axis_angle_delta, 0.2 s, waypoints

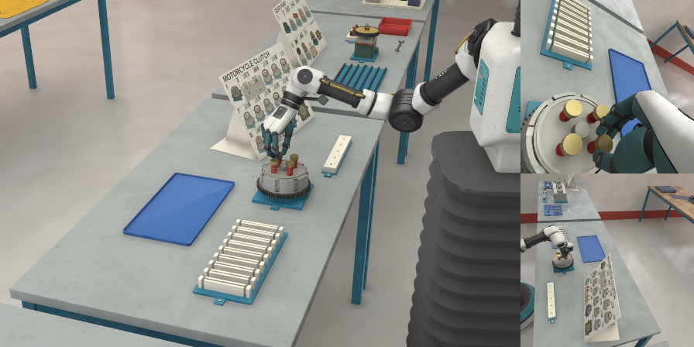R 532 -345 126, -1 -1 -100, 67 74 -1, 17, tips 14 28 124, 24 59 125, 6 62 126, -10 40 65, -21 39 59. Base. Camera 482 1543 1054, 5 -88 -47, -100 -6 1

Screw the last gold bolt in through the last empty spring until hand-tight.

position: 0.1 -0.1 0.0; rotation: 0.00 -0.02 -1.00 28.5; gripper: 0.1; thumb: 0.3 2.1 -0.6; index: -0.2 -1.0 -0.4; middle: -0.1 -1.6 -0.7; ring: 0.0 0.0 -0.3; little: 0.1 0.0 -0.3
base: 0.0 0.0 0.0
